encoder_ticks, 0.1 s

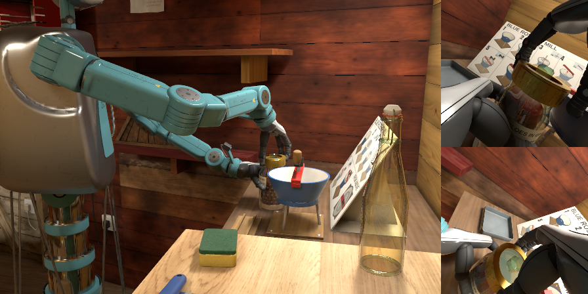R joints 70 16 -65 65 54 -59 12, 628 -64 159, -1 -1 -100, 85 53 -1, 85, tips 15 -3 125, 21 96 125, 4 97 125. L joints 50 2 -71 41 84 9 43, 630 -69 77, 26 -90 -34, -96 -28 0, 74, tips 16 -3 125, 21 -91 126, 4 -93 126. Torso joints 362. Base. Camera 219 -1248 462, 20 96 -21, 98 -20 -1
2846,2231,1306,2785,2660,1381,2182,85,15,-3,125,21,96,125,4,97,125,2622,2076,1237,2520,3006,2147,2541,74,16,-3,125,21,-91,126,4,-93,126,362,0,0,2048

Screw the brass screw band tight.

2866,2200,1346,2644,2888,1378,1755,84,15,-2,125,21,94,125,4,94,125,2623,2075,1234,2518,3004,2149,2545,59,16,-34,122,21,-71,125,4,-81,125,362,0,0,2048
